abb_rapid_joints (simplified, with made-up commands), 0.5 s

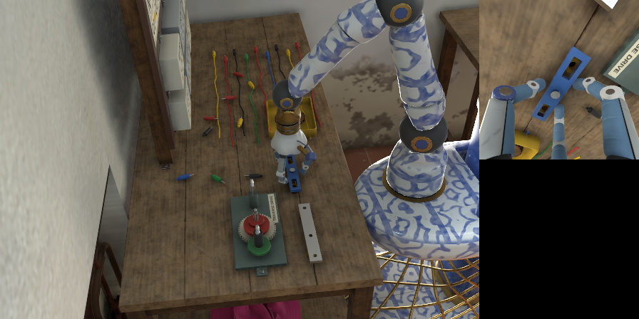R joints 27 10 9 131 -3 39 -9, 366 -102 26, 0 0 -100, 99 -12 0, 50, tips 0 -33 146, 29 16 146, -28 16 147. Torso joints 399. Base. Camera 605 931 1037, -8 -74 -67, -98 18 -8
MoveAbsJ [27.0,9.5,9.2,131.4,-2.5,39.5,-8.7], v10, fine, tool0;
g_MoveTo 50.0;
Set_thumb [0.0,-33.1,146.4];
Set_index [28.7,16.2,146.1];
Set_middle [-28.5,16.5,146.6];
Set_torso [398.9];
Set_base [0.0,0.0,0.0];

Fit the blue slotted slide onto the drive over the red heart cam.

g_MoveTo 21.2;
Set_thumb [0.0,-19.3,143.0];
Set_index [14.6,8.2,141.6];
Set_middle [-13.1,7.3,141.9];
Set_base [-0.1,0.1,0.0];
